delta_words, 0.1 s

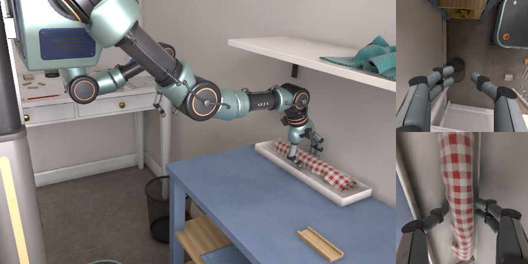R 364 494 985, 38 90 21, 79 -43 43, 47, tips 0 -33 145, 12 32 147, -12 32 147. L -98 465 1290, 9 99 6, -85 10 -51, 30, tips 0 24 145, 12 -23 147, -12 -23 146. Base. Camera 529, 1 39 92, 100 -3 0

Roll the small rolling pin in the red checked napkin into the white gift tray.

R left 2 up 12 near 2 open 8t500496500i500504500m500504500 L right 0 open 1t500500500i500500500m500500500 B500500500
